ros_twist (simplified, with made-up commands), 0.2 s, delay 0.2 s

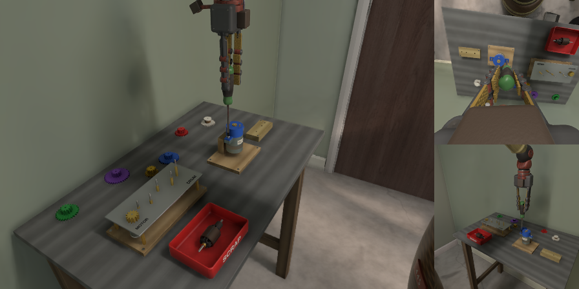R 633 -294 262, 0 0 -100, 11 99 0, 32. Camera 440 419 550, 26 -80 -55, -96 -29 -3

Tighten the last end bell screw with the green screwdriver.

twist: {linear: {x: 0.004, y: -0.002, z: 0.026}, angular: {x: 0.00, y: 0.00, z: 0.62}}
gripper: {position: 0.000}
